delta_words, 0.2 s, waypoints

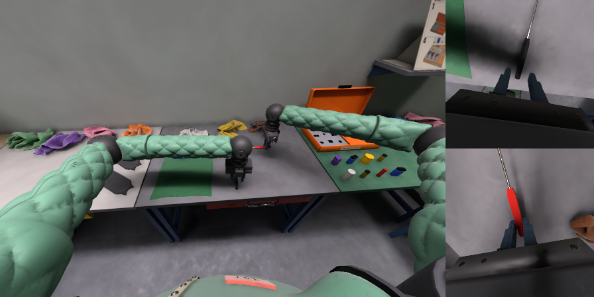R 242 574 604, 0 100 0, -8 0 100, 15. L 66 590 398, 0 100 0, 100 0 0, 37. Base. Head -5 44. Camera 1441, 0 70 71, 100 0 0

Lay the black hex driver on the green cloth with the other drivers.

R right 0 tipaway 0 close 15 L down 1 B500500500
